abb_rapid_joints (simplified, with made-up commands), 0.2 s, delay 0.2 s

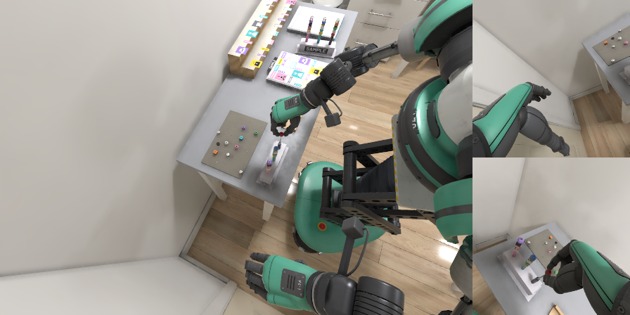R joints 37 24 -46 134 20 -103 51, 392 -16 958, -1 9 -100, 98 18 1, 1, tips 15 35 125, 16 60 125, 6 44 67, -10 41 60, -21 40 54. L joints -4 42 35 143 54 -102 16, 356 347 1017, 0 0 -100, -100 0 0, 96, tips 15 12 123, 21 -106 124, 4 -106 125, -13 -107 122, -28 -104 102. Torso joints 268. Base. Camera 405 320 1537, 17 -36 -92, -97 -22 -10
T_ROB_R: MoveAbsJ [36.9,24.1,-46.2,133.6,19.6,-103.0,51.4], v10, fine, tool0;
T_ROB_R: g_MoveTo 1.5;
T_ROB_R: Set_thumb [14.9,35.3,124.6];
T_ROB_R: Set_index [16.0,59.9,125.5];
T_ROB_R: Set_middle [6.4,43.7,67.0];
T_ROB_R: Set_ring [-9.8,40.9,59.7];
T_ROB_R: Set_little [-21.4,40.5,53.9];
T_ROB_L: MoveAbsJ [-4.2,41.7,35.3,142.8,54.1,-101.8,16.0], v10, fine, tool0;
T_ROB_L: g_MoveTo 96.0;
T_ROB_L: Set_thumb [15.0,12.0,123.1];
T_ROB_L: Set_index [21.1,-105.7,124.2];
T_ROB_L: Set_middle [4.0,-106.2,125.3];
T_ROB_L: Set_ring [-12.6,-106.9,121.5];
T_ROB_L: Set_little [-28.2,-104.4,102.2];
Set_torso [268.0];
Set_base [0.0,0.0,0.0];

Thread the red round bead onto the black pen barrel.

T_ROB_R: MoveAbsJ [31.9,27.0,-48.9,131.7,15.3,-95.3,51.9], v150, fine, tool0;
T_ROB_R: g_MoveTo 0.0;
T_ROB_R: Set_thumb [15.7,42.4,122.8];
T_ROB_R: Set_index [16.9,53.2,123.5];
T_ROB_R: Set_middle [6.3,43.6,66.8];
T_ROB_R: Set_ring [-10.0,40.6,60.2];
T_ROB_R: Set_little [-21.0,40.5,53.9];
Set_base [0.1,0.0,0.0];
